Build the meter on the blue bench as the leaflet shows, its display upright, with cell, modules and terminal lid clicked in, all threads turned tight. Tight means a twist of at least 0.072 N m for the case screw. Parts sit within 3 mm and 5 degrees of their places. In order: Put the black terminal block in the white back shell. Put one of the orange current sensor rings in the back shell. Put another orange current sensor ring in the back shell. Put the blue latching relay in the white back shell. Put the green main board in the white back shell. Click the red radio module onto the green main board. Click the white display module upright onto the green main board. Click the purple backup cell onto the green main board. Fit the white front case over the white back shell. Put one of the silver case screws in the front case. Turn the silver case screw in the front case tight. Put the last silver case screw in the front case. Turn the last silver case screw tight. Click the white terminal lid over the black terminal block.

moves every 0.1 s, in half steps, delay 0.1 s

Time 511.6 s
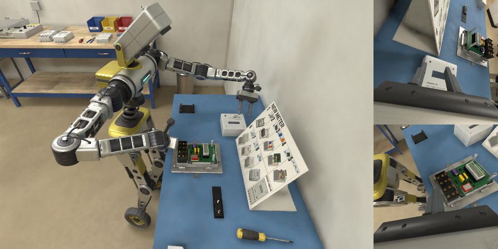C539 R482677437518572567596500474000e404628376 L577685501482574435403476499044e519649561

L499502505503504498500
hold
L500500500
hold
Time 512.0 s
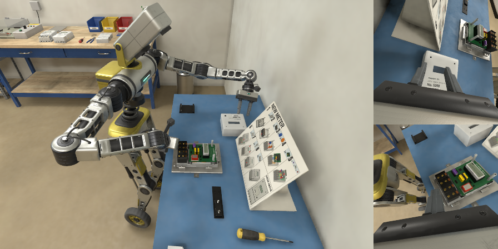C539 R482677437518572567596500474000e404628376 L576686503481577439402478502044e519648561

hold
R522504524498512501500
R545510548498526501500
R562514568498536504500
R569514575498540504500
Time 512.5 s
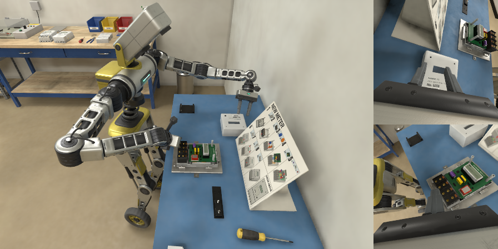C539 R486678442524573564594500465000e409628376 L576686503481577439403478502044e519648561

R571514579498542501500
R567514576498540501500
R567512576498540501500
R572512578497544502500
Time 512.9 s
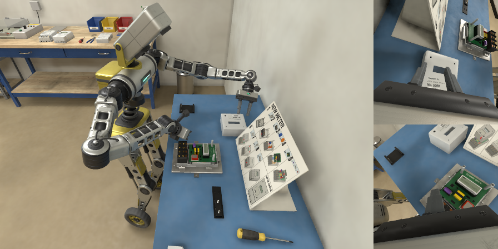C539 R501682458539575554580501440000e430631376 L576686503481577439403478502044e519648561

R576514580497546502500
R575514578498546501500
R573514580498544501500
R572514578498544501500e612532605
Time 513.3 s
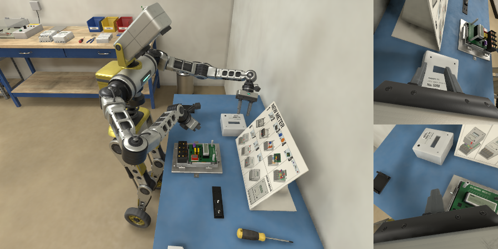C539 R516685475552576538557501418000e458637388 L576686503481577439403478502044e519648561

R572514578497546502500e602524616
R571516579497546502500e589518624
R568516578497544502500
R566516575497544502500
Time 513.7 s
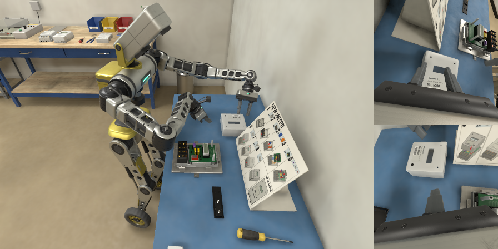C539 R531688492560578518528501404000e480643412 L576686503481577439403478502044e519648561

R556516562498538501500
R539516546498528501500
R522514524498518501500
R510510508
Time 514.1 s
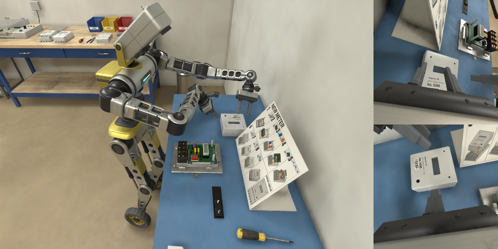C539 R543691505561579501502500400000e489646435 L576686503481577439403478502044e519648561

hold
R500502500
hold
hold
R500500500500502500500
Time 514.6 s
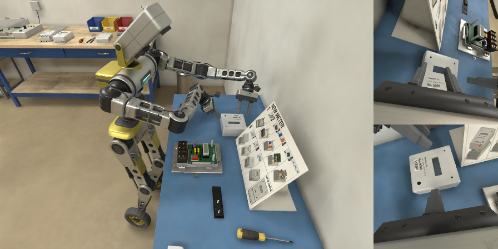C539 R544692506561579498498499400000e489647438 L576686503481577439403478502044e519648561

hold
R500500500500500500500
hold
L500500500500500500540
L500500500500500500540
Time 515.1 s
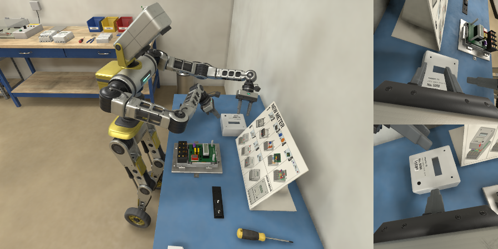C539 R544692506561579498498499400000e489647438 L576686503481577439403478502044e519648561

L500500500500500500535
hold
hold
hold
R500526500 L495526503501498502500
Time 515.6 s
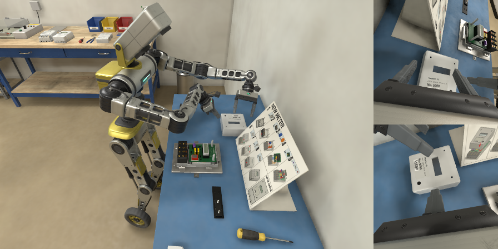C539 R544692506561579498498499400000e489647438 L576686503481577439403478502090e519648561

R501550497502498499500 L489550504
R506554499 L486562504
R512542500 L487552501
R514524501 L486532499
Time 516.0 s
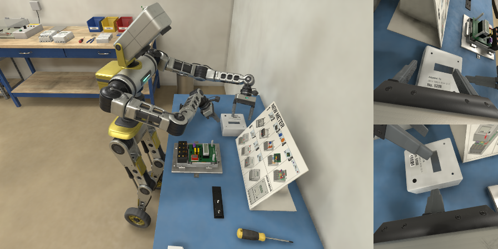C539 R545700506561579499499500400000e488651438 L574694504481577439403477501090e517653563

R516506500 L484512500
R516496500 L482500501
R513496499 L482498501
R514496496499500498500
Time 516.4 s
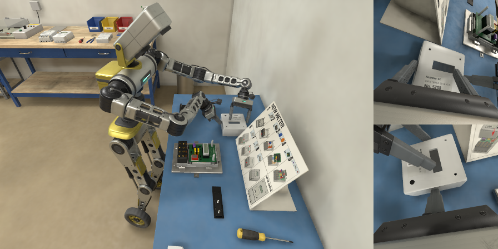C539 R547703506561579500499500400000e488652440 L572698504482577439402478501092e515657566

R516496495
L486504497
hold
R515490493 L485498498
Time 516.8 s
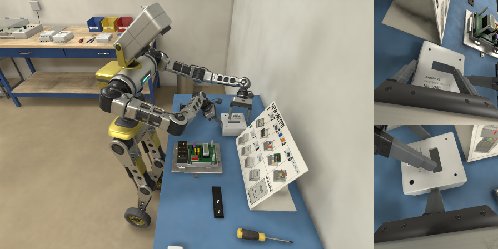C539 R547704507560580500500500400000e488651440 L572698504484577438402480500093e514657568

R516466492500498496500 L486474497500500507500e498502501
R518438491500494496500 L487446498500496507500
R517418490500492496500 L486428499501494506500
R516410488500490496500 L486420499501492506507
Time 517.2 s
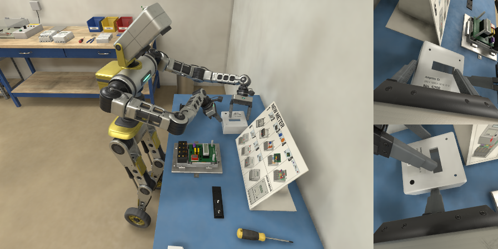C539 R547698506560580501502500400000e489649438 L572692504486577438402480497093e514657569

R517408485500488496500 L486416497500490507500
R517408485500488496500 L486416497498490508500
R517408485501486495500 L485414495498490508500
R516410484501486495500 L483414491500488507500
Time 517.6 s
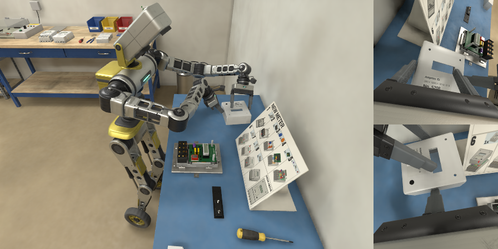C539 R547679504559580507511500401000e490639433 L572674505493577437403481488093e516652574

R511412472500482496500 L480416482500484507500
R508416458500478496500e486454445 L475422471498482508500
R503428440501472495500e475466427 L468434454498476508500
R499442424501468495500 L463446438498472508500
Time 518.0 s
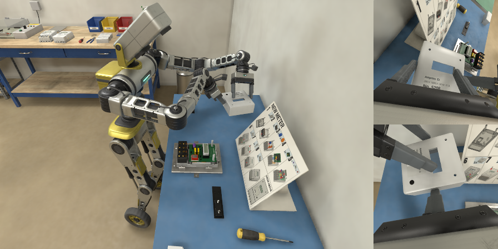C539 R547662499558580515525500403000e488630425 L571657503501577437405481474093e517646575

R494462413502468496500 L457464425497472507500
R491476407502466496500 L452478417497472507500e504510465
R485488409502466496500 L447490415497470507500
R480494412502466496500 L442496416497472507500
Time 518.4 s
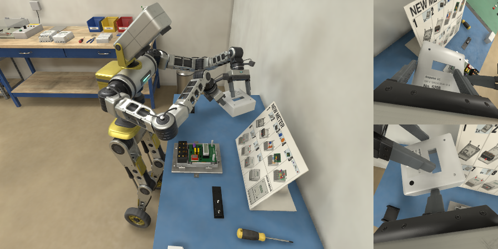C539 R544654481553580528547500412000e478629406 L566649491517578439414481452093e518645571

R473498420502466496500 L435500420496472505500
R466498427502466496500 L429498424496472505500
R458498434502468496500 L423498430494474506500
R453498442502468496500 L418498433493474504500
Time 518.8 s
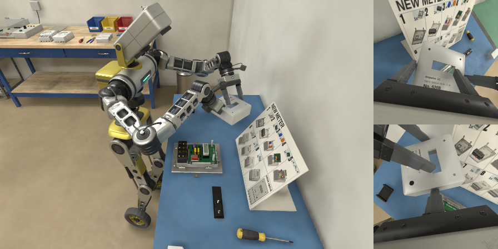C539 R536653462544580540567500426000e464632391 L556648477531578445429481433093e519646564

R450498448503468498500 L413498440495474503500
R446498453503468498500 L410496444495476503500
R443498460503470498500 L410496447495478503500
R440500466503472498500 L407498451495478503500e495486430
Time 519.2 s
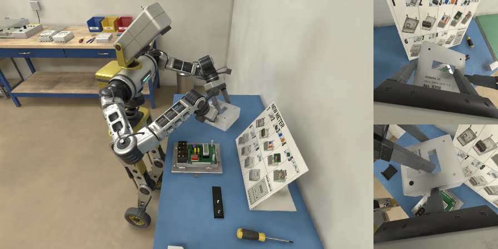C539 R525653448535580549581500442000e450634383 L540648467542577453445480419093e520645553

R438500470503472498500 L406496452495478503500e500460437
R437498473503472498500 L407496453493478504500e500438442
R438500474503470498500 L406498456493478504500e495426438
R437504477504470500500e449496489 L406502456494478501500e489424432
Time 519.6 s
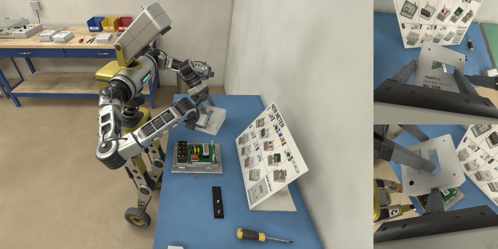C539 R512653438525580555591500458000e437634378 L523648460550578462462480410093e520637541

R438512479504470500500 L409510457494478501500e477426427
R441522479504470500500 L411520458492476502500e470432427
R451542485504470500500 L423538462492476502500e465450430
R463558489504470500500 L437554465494476501500e461462435
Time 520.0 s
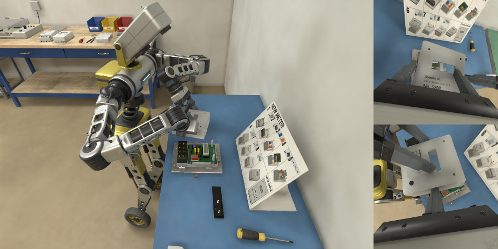C539 R499655430514580559597500477000e426632376 L505651454557577472480480404093e515622527

R477574500503474501500 L456570473494480501500e466478448
R488578507503478501500 L472574480494484501500e474498460
R497570514504482500500 L486566485492488502500
R501558513504486500500 L495554487492492502500
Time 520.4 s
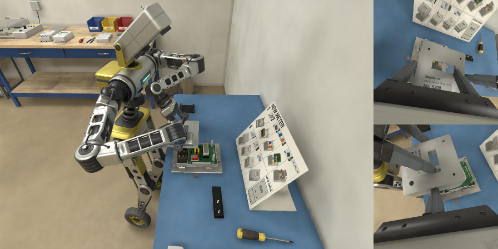C539 R493669426504580560600500494000e422635376 L496665451561577483496481402093e509617515

R502536515 L497530488493496500500
R499516517503496501500 L497512488
hold
R498502515
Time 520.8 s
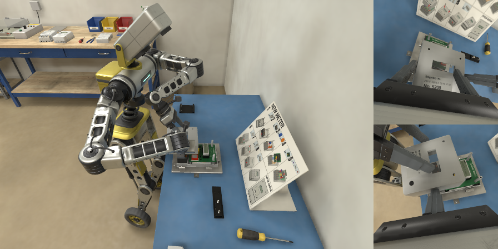C539 R494677426501580560600500499000e424638376 L495673451562577485501481402093e508621513

R498502515
hold
hold
hold
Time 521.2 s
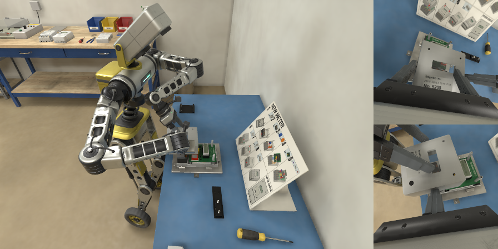C539 R494678426500580560600500499000e424638376 L495673450561578485501481402093e508621513

R524502516 L527498486
R550504517 L553500487
R567506518505500501500 L573502489
R571508518 L577502489493504500500
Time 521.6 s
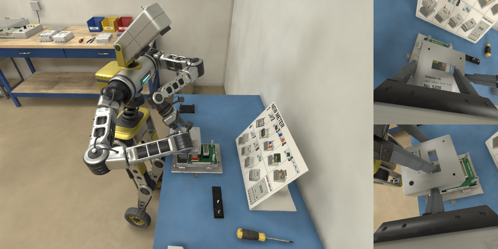C539 R499678426500580560600500499000e429640377 L500674450562577486501481402093e509621516

R573508517504500500500 L578502486495506499500
R571508518 L574504488
R551522516 L553516487
R528536516 L529530487
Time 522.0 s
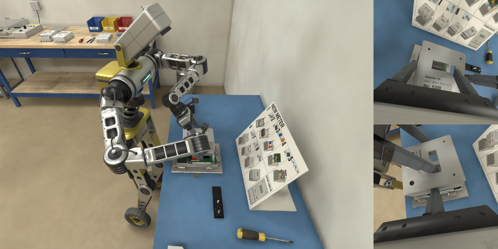C539 R514679426501579561600500498000e443643381 L516675451561578485500481402093e514621523

R509542515 L511536487
R503540517 L502538487
R500540516 L497534488
R500536516 L496530486
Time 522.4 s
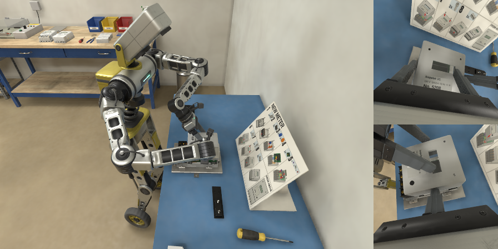C539 R518687426501579561600500498000e446647383 L520683451561577485500481402093e514625524

R498528515 L499522487
R498520515 L499516487
R499516517 L499514487
R499516517 L497512488
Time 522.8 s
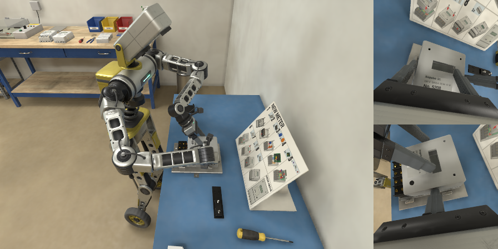C539 R518694426501579561600500498000e446649384 L520689451561577485500481402092e514629523

R499510517504498500500e501500502
L499500487
hold
hold
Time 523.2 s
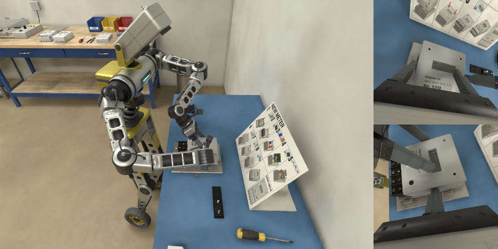C539 R518696426501579561600500498000e446649384 L520691451562577485499481402092e514630523

R499502503 L500500500
R499500491 L500496512
R500484484 L501480518
R500464484 L501460518
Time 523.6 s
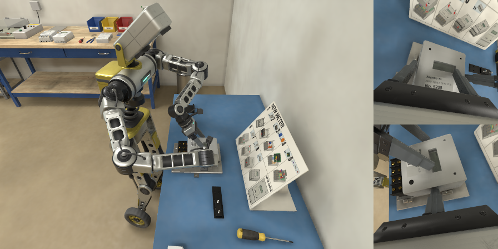C539 R518696425501578562600500499000e446649384 L520691452561577482498479402090e515630525

R499450491e498490497 L501448509e504464511
R499450498e497484495 L499448503
R499468498e500484496 L500466500
hold
